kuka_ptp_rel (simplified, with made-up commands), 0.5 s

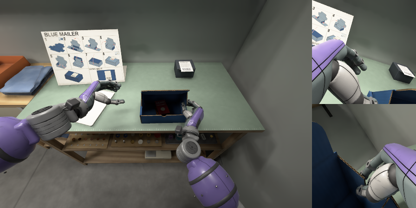R joints 19 14 -28 108 -73 -48 150, 523 -136 89, 92 31 -24, 37 -89 26, 0, tips 16 40 124, 23 55 125, 3 49 124, -10 43 56. L joints 45 69 -44 130 0 -30 126, 491 143 187, 38 -76 -52, -92 -33 -20, 57, tips 15 -10 125, 21 -83 125, 4 -83 125, -12 -83 121. Torso joints 440. Base. Head 0 50. Camera 159 0 519, 64 0 -77, 0 -100 0

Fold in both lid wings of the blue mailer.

R: PTP_REL {A1 -0.06, A2 0.01, A3 -0.02, A4 0.05, A5 -0.06, A6 -0.02, A7 0.03}
R: SET_thumb({thumb_x -1.5, thumb_y 0.0, thumb_z -0.1})
R: SET_index({index_x 0.5, index_y -1.7, index_z -1.0})
R: SET_middle({middle_x -0.3, middle_y -0.9, middle_z -0.6})
L: PTP_REL {A1 33.18, A2 -8.92, A3 -16.03, A4 -1.39, A5 28.45, A6 -15.16, A7 -30.63}
L: GRIP(57.2)
